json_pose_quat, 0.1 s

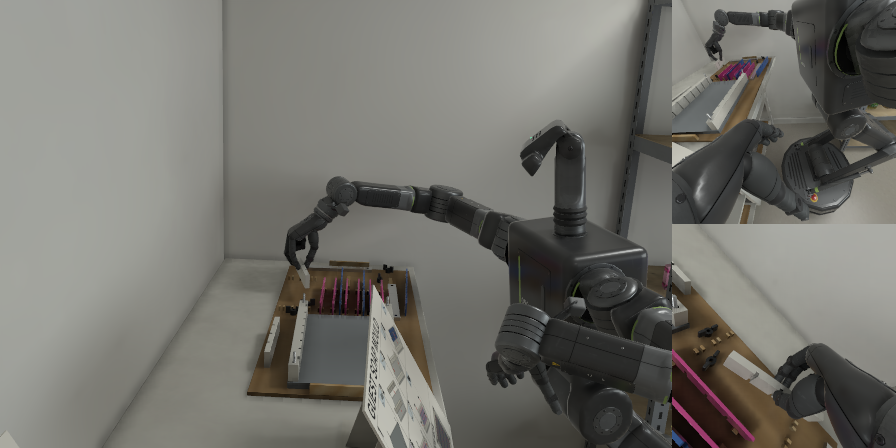R 527 -486 87, 0 1 -100, 100 5 1, 7, tips 15 35 124, 24 58 125, 6 57 125, -10 40 60, -21 39 55. L 210 258 96, -49 -7 -87, -15 99 0, 96, tips 15 12 123, 21 -106 124, 4 -106 125, -13 -107 122, -28 -104 102. Base. Camera 740 1249 659, -17 -95 -25, -99 16 4
{"right": {"position": [0.527, -0.486, 0.087], "rotation": [0.000, -0.689, -0.725, -0.004], "gripper": 0.007, "thumb": [0.015, 0.035, 0.124], "index": [0.024, 0.058, 0.125], "middle": [0.006, 0.057, 0.125], "ring": [-0.010, 0.040, 0.060], "little": [-0.021, 0.039, 0.055]}, "left": {"position": [0.210, 0.258, 0.096], "rotation": [0.258, 0.072, -0.963, 0.020], "gripper": 0.096, "thumb": [0.015, 0.012, 0.123], "index": [0.021, -0.106, 0.124], "middle": [0.004, -0.106, 0.125], "ring": [-0.013, -0.107, 0.122], "little": [-0.028, -0.104, 0.102]}, "base": [0.000, 0.000, 0.000]}

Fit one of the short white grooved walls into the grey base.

{"right": {"position": [0.525, -0.449, 0.123], "rotation": [-0.001, -0.646, -0.763, 0.000], "gripper": 0.000, "thumb": [0.016, 0.047, 0.120], "index": [0.023, 0.052, 0.123], "middle": [0.006, 0.052, 0.123], "ring": [-0.010, 0.040, 0.058], "little": [-0.021, 0.039, 0.053]}, "left": {"position": [0.209, 0.258, 0.096], "rotation": [0.259, 0.072, -0.963, 0.020]}}
